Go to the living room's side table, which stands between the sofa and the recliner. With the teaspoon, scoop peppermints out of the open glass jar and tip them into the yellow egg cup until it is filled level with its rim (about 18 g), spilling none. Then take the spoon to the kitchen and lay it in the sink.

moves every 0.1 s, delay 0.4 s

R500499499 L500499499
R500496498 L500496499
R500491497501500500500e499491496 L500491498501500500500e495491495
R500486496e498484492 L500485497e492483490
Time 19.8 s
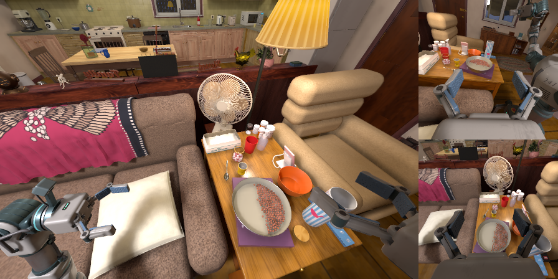C544 R552557279472528592596499529096e632575198 L441590281599507515516484403096e387658239 E494544

R500480494e498477490 L500480495e493478488
R500478496e497473489 L500478497e494475489
R500474498e495470488 L499474499e495471492
R500473499500500500500e495471490 L499473499e496471494
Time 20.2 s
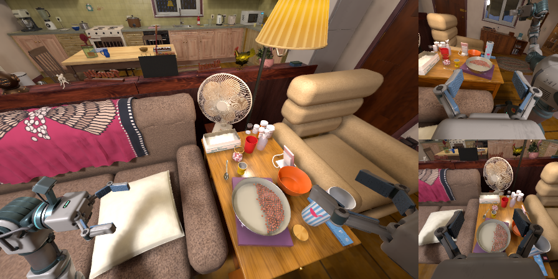C544 R552556280472528592596499529096e632575198 L441590282599507515516485402096e386658239 E494544

R500475499e496472492 L500475499501500500500e497473494
R501480498e498475493 L501481499e499478493
R501480499501500500500e498475493 L500481499e500478493
R500479499e497473494 L500479499e500477494
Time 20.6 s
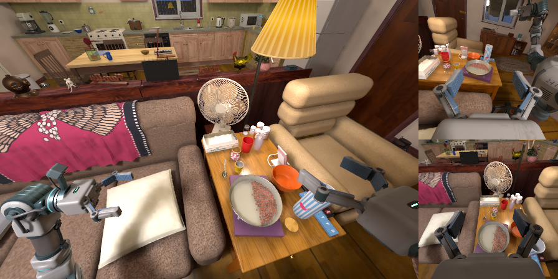C544 R551557289472528592596499529096e630575203 L440590292599507515516485402096e381657246 E494544

R500479499e497473494 L500479499e500476494
R500479499e497473495 L499478499e500476494
R500478499e497473495 L500478499e500476495
R500479499e497473495 L500480500e500477495
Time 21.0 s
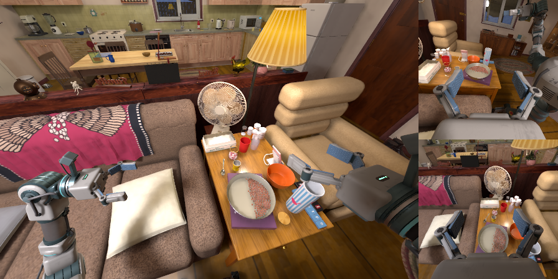C544 R550558299472527592596499529096e628574209 L439591301599507515516486402096e379657252 E494544

R500480499e497474495 L500480500e500477495
R500479500e497473496 L500478499e500476495
R501479499e497473497 L500479499e500476495
R501478499e497472496 L500478499e500475495
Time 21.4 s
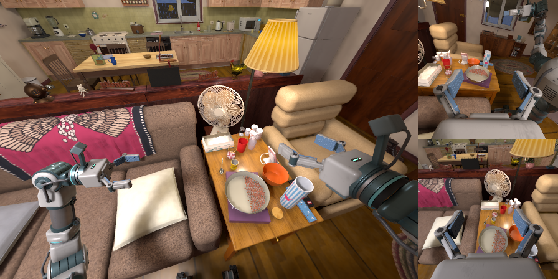C544 R549559308472527592596499529096e626573215 L438593310599507515516486402096e378656259 E494544

R500478500499500500500e496472497 L500478499499499500500e499475495
R500479500e496474498 L500480500e499476496
R500481500e497476498 L500482501e500478496
R500481500e497475497 L500480500e499477496
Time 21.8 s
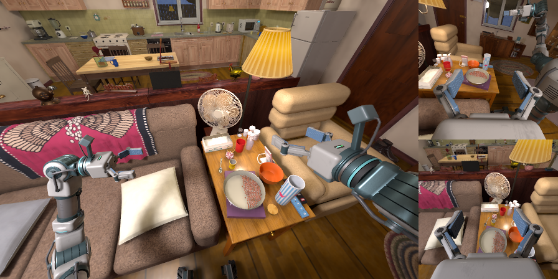C544 R548561317472527592596499529096e624572221 L437594319599507515516486402096e377656265 E494544

R500481500e497475498 L500481499e499477495
R500484499e499477499 L500485499e499479494
R500490500e499482499 L500491500e499485495
L500496500e498492497
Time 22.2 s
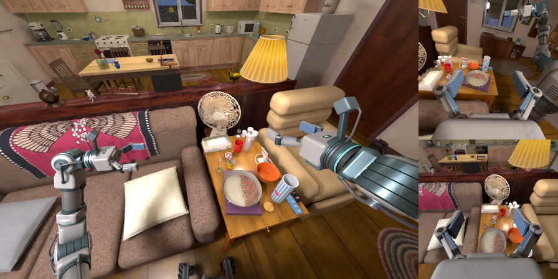C544 R547561324472528592596499529096e622570225 L436595326599507516516485403096e376655269 E494544

L500499500499500500500
hold
R500497498500500500500
hold
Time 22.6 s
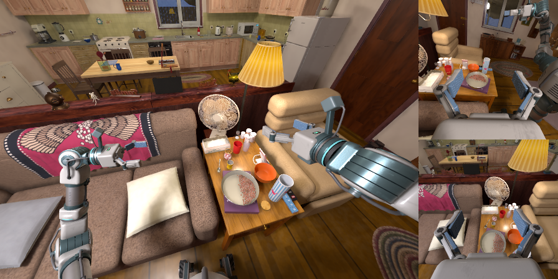C544 R547564329473528592596499529096e621568229 L436598331599507516517485403096e375654271 E494544

hold
R501498499 B492498500
B480496500
B472494500
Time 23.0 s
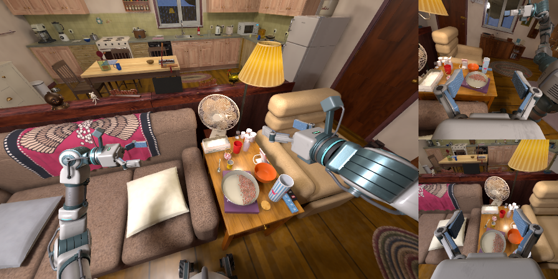C544 R546564329472528592596499529096e621567229 L436597331599507515516484403096e374653270 E494544

B475495500
B486497501
B495498507
B496495518
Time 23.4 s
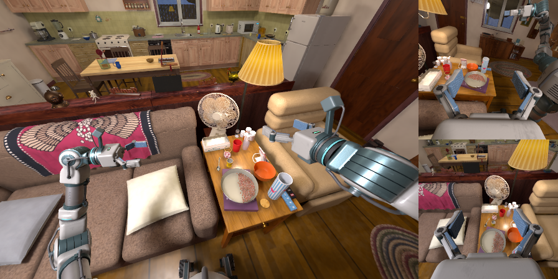C544 R547564329473529592596499529096e621567228 L436598330599507515516483403096e375653270 E494544

B493490531
B489485544
B486481554
B484478562
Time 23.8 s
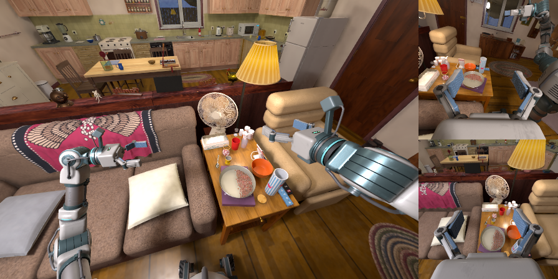C544 R547564330472528592596499529096e620567228 L435598331598507516517484403096e374653271 E494544

B482476569
B481474574
B481474575
B481474576
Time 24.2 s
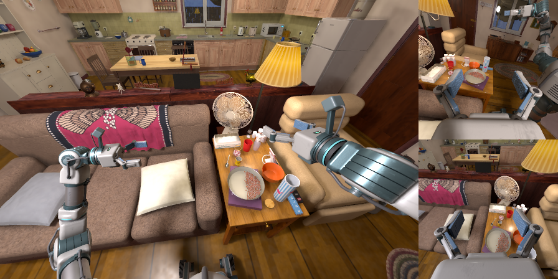C544 R547563329473528592596499529096e622568227 L436597331599507516516484403096e376653274 E494544

B482475573
B483477567
B485479561
B487483551
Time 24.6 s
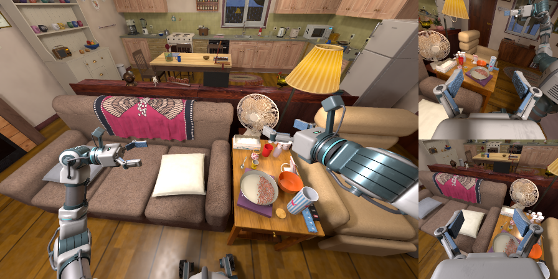C544 R547564329473528592596499529096e620568226 L436597331599507516517484403096e375653275 E494544

B490486540
B493491528
B496495516
B498498507
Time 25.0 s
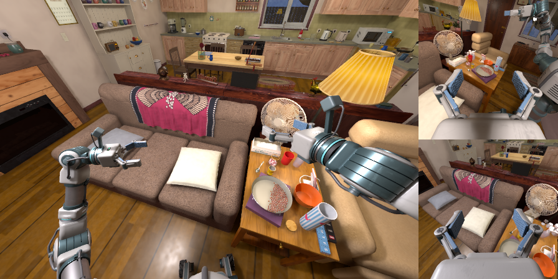C544 R547564329473528592596499529096e620567227 L436597331599507516517484403096e374653273 E494544

B499496511
B498491523
B497485536
B496480547
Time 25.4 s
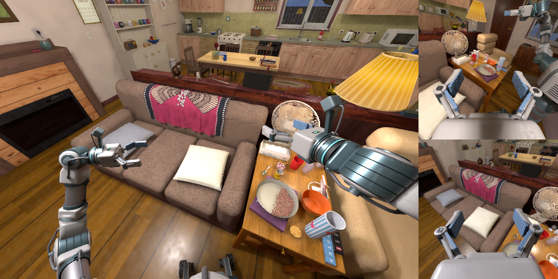C544 R546564329472528592596499529096e620567229 L435597331598507516517484403096e373653271 E494544

B495476557
B494473565
B494471571
B494471574
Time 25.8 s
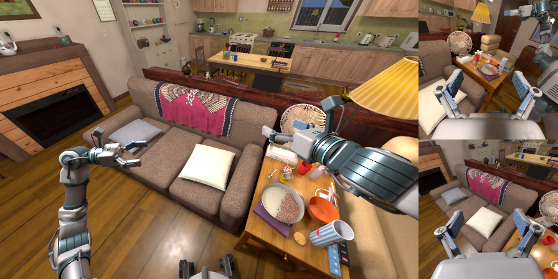C544 R547564329473528592596499529096e622567227 L436598331599506516516484403096e376653273 E494544

B494470577
B494471575
B494471572
L501498499 B495473567
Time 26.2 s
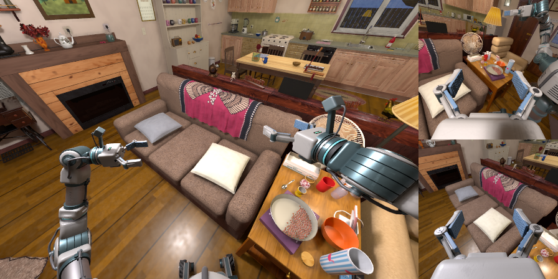C544 R547564329473528592596499529096e620568226 L436597331599507516517484403096e375653275 E494544

B495476560
B496480550
B496484540
B497489528
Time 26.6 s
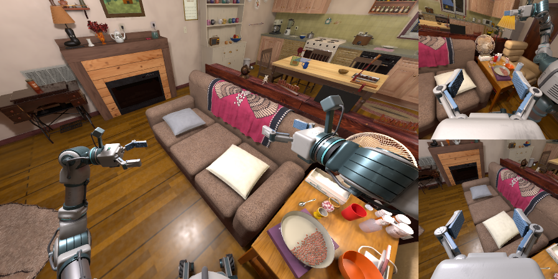C544 R547564329473528592596499529096e620567226 L436597331599507516517484403096e374653274 E494544

B498495516
hold
hold
hold
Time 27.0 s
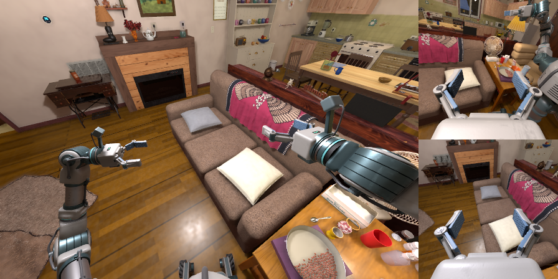C544 R546564329473528592596499529096e619567227 L435597331598507516517484403096e373653271 E494544

hold
hold
hold
hold
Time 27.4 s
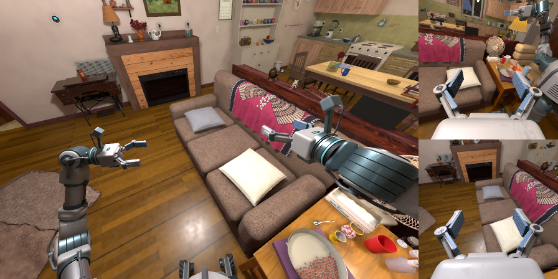C544 R546564329473528592596499529096e620567229 L435597331599507516517484403096e374653270 E494544

hold
hold
E499500
E486501
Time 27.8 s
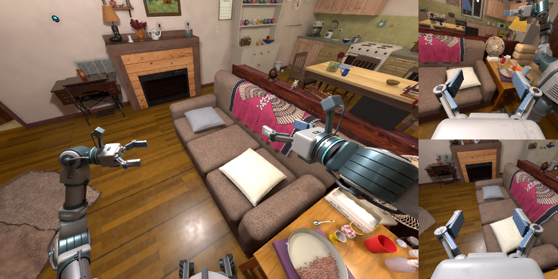C544 R547564329473528592596499529096e621567229 L436597331599507516517484403096e374653270 E494544

E461504
E428507
E395510
E371512
E357513
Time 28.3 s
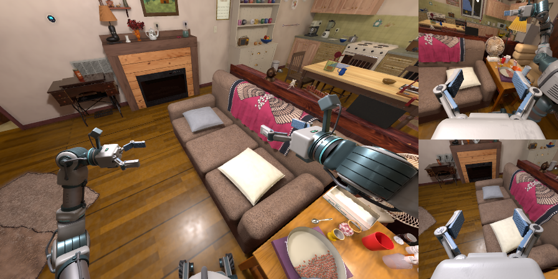C544 R544564331470528591595499532096e621567232 L433597329598507518519484403096e373653267 E493544

E355513
E364512
E386510
E418507
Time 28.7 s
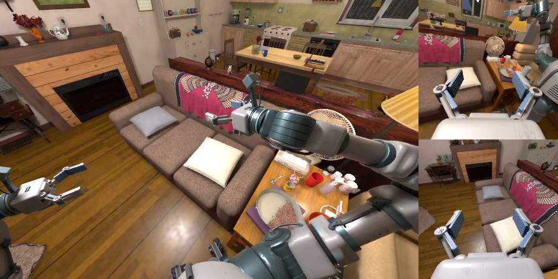C547 R494563342433528569572499570096e606566287 L395596293580507559559484421096e368652211 E467547

E453504
hold
hold
hold
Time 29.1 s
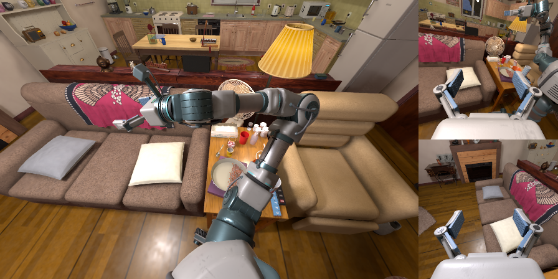C549 R433562325407528522523499597096e557565338 L376595230536507593592484465096e397651146 E434550

hold
hold
hold
hold
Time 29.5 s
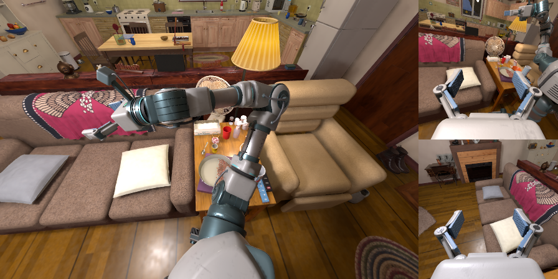C550 R423562317405528512512499599096e545565345 L377595216525507596596484476096e407651136 E428550

R502498503
R502498510502501500500
R502499519503503499500e502502501
R503500528504504498500e504503501
R505501537506505497500e505507503
R507503546507505496500e506510504
R508506554508506495500e506512505
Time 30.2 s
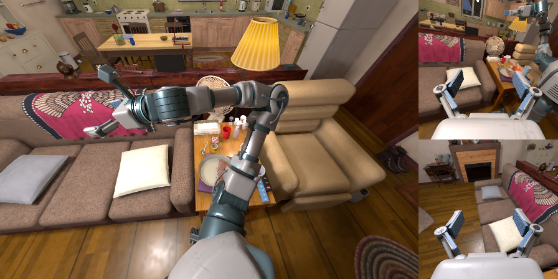C550 R423561320405528513513497599096e545566346 L377595216525507597596484476096e407651136 E428550

R511510560509507493500e506513506
R515516565509506491500e507514506
R518523569510506489500e507516507
R521532572510505486500e506518508
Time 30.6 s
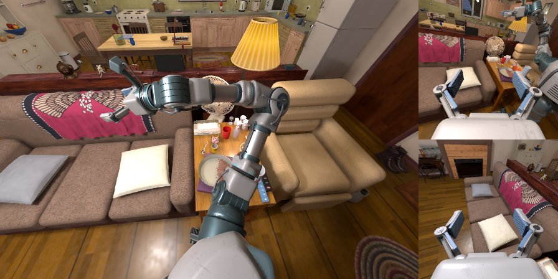C550 R425563338408531522519488597096e547570347 L377595216525507596596484476096e407651136 E428550

R524540572510503484500e505520508
R527548571509502481500e504521508
R529557567508500479500e502522509
R531565561507497477500e500523510
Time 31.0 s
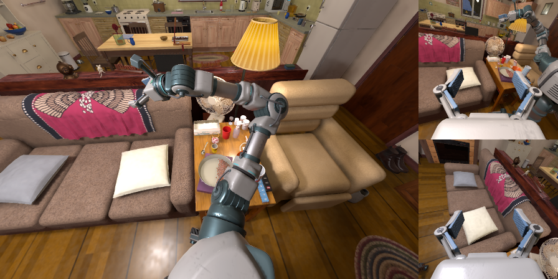C550 R430572367415540534524471593096e551578351 L376595216525507596596484476096e407651136 E428550

R532571554506493476500e498524510
R532575546505490475500e496525510
R532577537504488475500e493525511
R531578529503485475500e493525510
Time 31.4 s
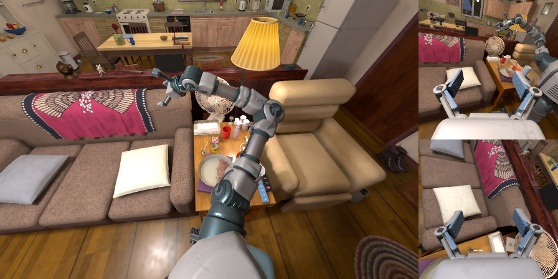C550 R441594397429557540513454588096e553588354 L376595216525507596596484476096e407651135 E428550

R531578521501482476500e491525510
R531574514500480477500e490523509
R530570509499479478500e488522509
R528564504498479479500e487519508
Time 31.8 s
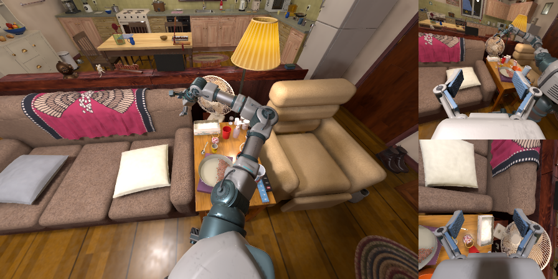C550 R455628416447577534481449584096e553599358 L377595216525507596596484476096e407651135 E428550

R526556500498478481500e486516508
R526550498497479483500e487515507
R524542497497480485500e488513506
R523536496497481487500e489510505
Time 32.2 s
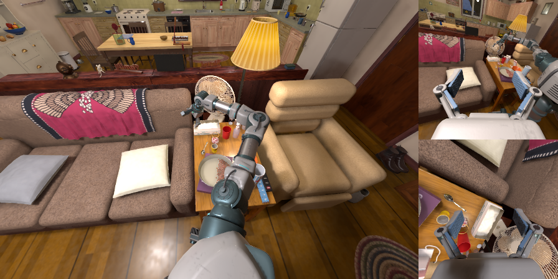C550 R467661422466592520441463572096e549608361 L376595216525507596596484476096e407651135 E428550

R521529496496483489500e489508505
R517523496496486491500e489507505
R515518497497488492500e491506504
R512512497498490494500e493504504
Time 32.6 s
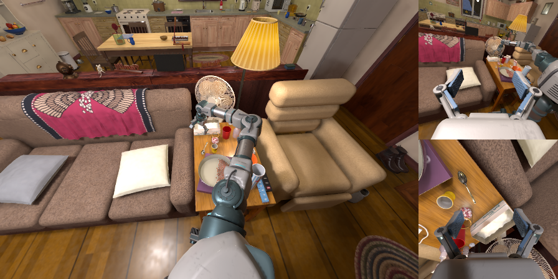C550 R477683422485599508415483550096e544614364 L376595216525507596596484476096e407651135 E428550

R508507498499493496500e493503502
R505503498499497498500e495502501
Re496502501
hold
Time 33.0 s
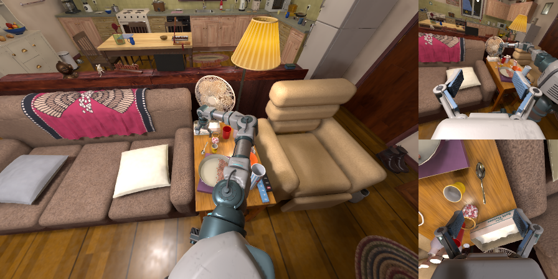C550 R485693421497600501405497531096e541617365 L377595216525507596596484476096e407650135 E428550

hold
hold
hold
R501497499
R501496498
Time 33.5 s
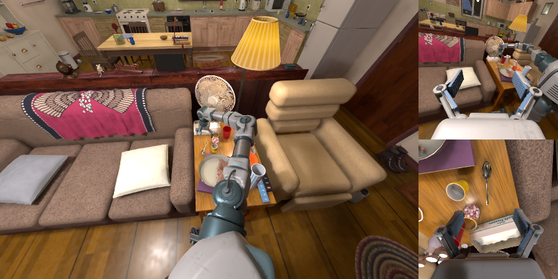C550 R487694421500600500404500527096e540617365 L377594216525507596596484476096e407650135 E428550

hold
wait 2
R501501499500500500460
R501505499500499500460
R501511499501499500460
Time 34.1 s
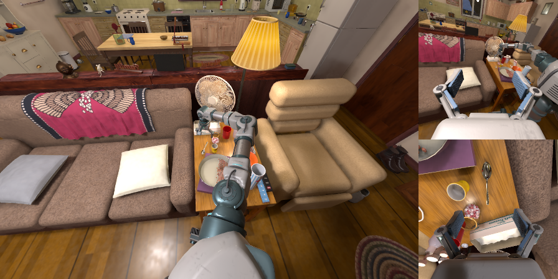C550 R487694420500600500404500527096e541617365 L377594216525507596596484476096e407650135 E428550

R500516499501500500460
R500518498500500500460
R500517498500500500476
R501512499
R501507499
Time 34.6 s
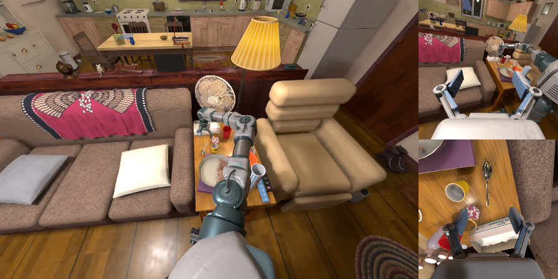C550 R487697421500600500404500526073e540618365 L377594216525507596596484476096e407650135 E428550

hold
hold
hold
R501501499500500500492
